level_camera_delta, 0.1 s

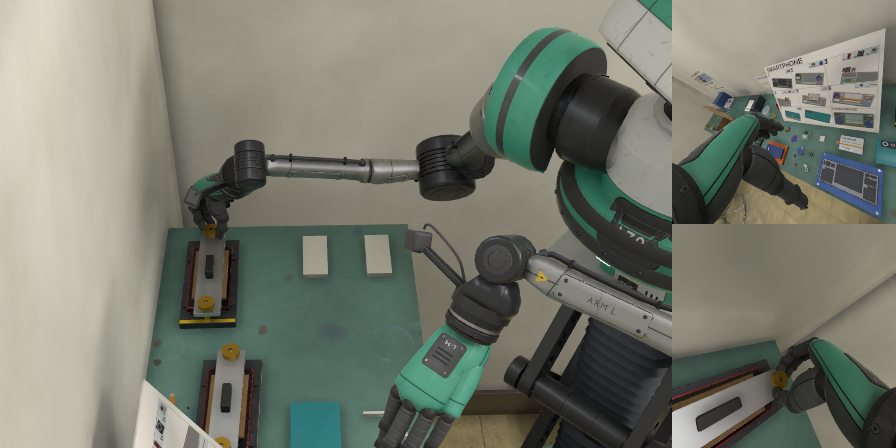R -212 1128 1241, 0 100 -1, -67 1 75, 21, tips 14 30 124, 24 66 125, 6 65 125, -10 41 57, -22 41 52. L 97 870 631, 0 100 0, 68 0 73, 96, tips 15 12 123, 21 -106 124, 4 -106 125, -13 -107 122, -28 -104 102. Base. Camera 1183, 0 67 74, 100 -1 0

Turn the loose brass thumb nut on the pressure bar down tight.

R498498499501548501501t500499500i500501500m500501500r501499501l500500501 L499500500 B500500500
